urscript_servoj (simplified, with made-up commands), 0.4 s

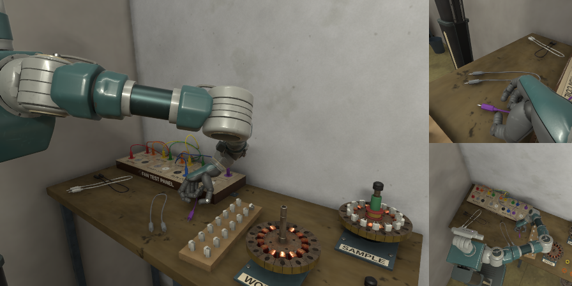R joints 71 61 -100 84 125 -85 -80, 365 -272 30, -49 -12 -86, -23 97 0, 12, tips 17 28 107, 18 66 107, 7 44 74, -10 40 66, -22 39 60. Torso joints 759. Base. Camera -244 -690 439, 84 47 -28, 48 -88 -3
servoj([1.2308, 1.0570, -1.7453, 1.4671, 2.1819, -1.4767, -1.3899])
rq_move(222)
set_thumb([0.017, 0.028, 0.107])
set_index([0.018, 0.066, 0.107])
set_middle([0.007, 0.044, 0.074])
set_ring([-0.010, 0.040, 0.066])
set_little([-0.022, 0.039, 0.060])
set_torso([0.759])
set_base([0.000, 0.000, 0.0000])

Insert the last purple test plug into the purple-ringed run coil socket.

servoj([1.1817, 1.1084, -1.7491, 1.5484, 2.1318, -1.4047, -1.4415])
set_thumb([0.017, 0.028, 0.106])
set_index([0.018, 0.066, 0.108])
set_little([-0.021, 0.039, 0.059])
set_base([0.000, 0.000, -0.0004])
